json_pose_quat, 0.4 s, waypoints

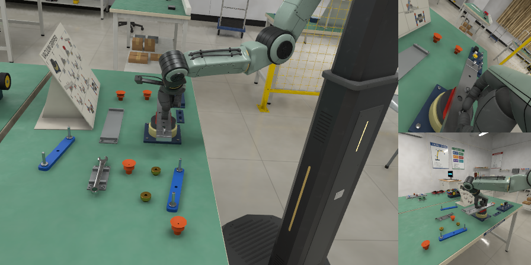R 271 438 889, 3 -2 -100, 82 -57 4, 1, tips 22 41 129, 24 68 131, 8 54 76, -13 51 67. Base. Camera -645 1004 1432, 69 -54 -48, -56 -82 11
{"arm": {"position": [0.271, 0.438, 0.889], "rotation": [0.018, 0.886, 0.462, 0.010], "gripper": 0.001, "thumb": [0.022, 0.041, 0.129], "index": [0.024, 0.068, 0.131], "middle": [0.008, 0.054, 0.076], "ring": [-0.013, 0.051, 0.067]}, "base": [0.000, 0.000, 0.000]}

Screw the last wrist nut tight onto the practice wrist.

{"arm": {"position": [0.269, 0.439, 0.888], "rotation": [0.026, 0.972, 0.233, 0.001], "gripper": 0.000, "thumb": [0.023, 0.053, 0.123], "index": [0.027, 0.055, 0.125], "middle": [0.008, 0.054, 0.077], "ring": [-0.013, 0.052, 0.067]}}
